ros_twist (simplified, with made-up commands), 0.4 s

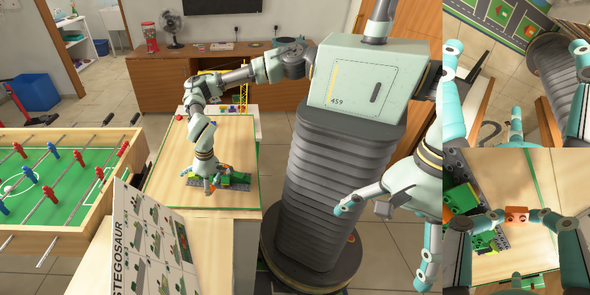R 421 -346 71, 0 0 -100, 91 -41 0, 92, tips 0 -24 146, 21 13 147, -98 57 126. L 530 137 340, 0 0 -100, 0 -100 0, 142, tips 0 82 147, 71 -41 147, -71 -41 147. Base. Camera 862 31 708, -64 -45 -62, -54 84 -5

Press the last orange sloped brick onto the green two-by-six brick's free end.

right_twist: {linear: {x: -0.041, y: -0.022, z: 0.031}, angular: {x: 0.00, y: -0.01, z: -1.28}}
right_gripper: {position: 0.077}
right_thumb: {thumb_x: 0.000, thumb_y: 0.000, thumb_z: 0.000}
right_index: {index_x: 0.000, index_y: 0.000, index_z: 0.000}
right_middle: {middle_x: 0.000, middle_y: 0.000, middle_z: 0.000}
left_twist: {linear: {x: 0.000, y: 0.000, z: 0.000}, angular: {x: 0.00, y: 0.00, z: 0.00}}
left_gripper: {position: 0.142}
left_thumb: {thumb_x: 0.000, thumb_y: 0.000, thumb_z: 0.000}
left_index: {index_x: 0.000, index_y: 0.000, index_z: 0.000}
left_middle: {middle_x: 0.000, middle_y: 0.000, middle_z: 0.000}
cmd_vel: {linear: {x: 0.000, y: 0.000}, angular: {z: 0.000}}
